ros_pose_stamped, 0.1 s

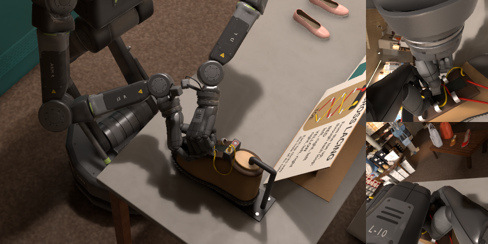R 512 -141 130, 81 39 -44, 29 -91 -29, 0, tips 18 36 106, 20 53 108, 6 45 63, -10 43 56, -22 42 51. L 530 -139 146, 61 -1 -79, -8 99 -8, 0, tips 18 -36 106, 19 -57 108, 6 -43 74, -10 -40 66, -22 -39 60. Base. Camera 1059 -810 1591, -38 40 -84, 69 72 3
right_pose: {position: {x: 0.5118, y: -0.1407, z: 0.1300}, orientation: {x: -0.847, y: -0.052, z: -0.488, w: 0.202}}
right_gripper: {position: 0.0000}
right_thumb: {thumb_x: 0.0178, thumb_y: 0.0364, thumb_z: 0.1063}
right_index: {index_x: 0.0198, index_y: 0.0526, index_z: 0.1080}
right_middle: {middle_x: 0.0062, middle_y: 0.0455, middle_z: 0.0630}
right_ring: {ring_x: -0.0102, ring_y: 0.0428, ring_z: 0.0555}
right_little: {little_x: -0.0221, little_y: 0.0422, little_z: 0.0510}
left_pose: {position: {x: 0.5304, y: -0.1388, z: 0.1458}, orientation: {x: -0.052, y: 0.946, z: -0.025, w: 0.320}}
left_gripper: {position: 0.0000}
left_thumb: {thumb_x: 0.0176, thumb_y: -0.0362, thumb_z: 0.1063}
left_index: {index_x: 0.0187, index_y: -0.0575, index_z: 0.1081}
left_middle: {middle_x: 0.0064, middle_y: -0.0431, middle_z: 0.0744}
left_ring: {ring_x: -0.0098, ring_y: -0.0405, ring_z: 0.0662}
left_little: {little_x: -0.0217, little_y: -0.0388, little_z: 0.0600}
base: {forward: 0.0000, left: 0.0000, turn_left: 0.000}

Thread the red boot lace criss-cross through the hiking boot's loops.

right_pose: {position: {x: 0.5119, y: -0.1408, z: 0.1298}, orientation: {x: -0.847, y: -0.052, z: -0.488, w: 0.202}}
right_gripper: {position: 0.0006}
right_thumb: {thumb_x: 0.0203, thumb_y: 0.0475, thumb_z: 0.1002}
right_index: {index_x: 0.0211, index_y: 0.0421, index_z: 0.1009}
right_middle: {middle_x: 0.0062, middle_y: 0.0451, middle_z: 0.0632}
right_ring: {ring_x: -0.0104, ring_y: 0.0427, ring_z: 0.0556}
right_little: {little_x: -0.0217, little_y: 0.0422, little_z: 0.0512}
left_pose: {position: {x: 0.5304, y: -0.1389, z: 0.1459}, orientation: {x: -0.052, y: 0.946, z: -0.025, w: 0.320}}
left_thumb: {thumb_x: 0.0176, thumb_y: -0.0373, thumb_z: 0.1063}
left_index: {index_x: 0.0187, index_y: -0.0525, index_z: 0.1081}
left_middle: {middle_x: 0.0063, middle_y: -0.0429, middle_z: 0.0741}
left_ring: {ring_x: -0.0099, ring_y: -0.0406, ring_z: 0.0663}
left_little: {little_x: -0.0215, little_y: -0.0388, little_z: 0.0595}
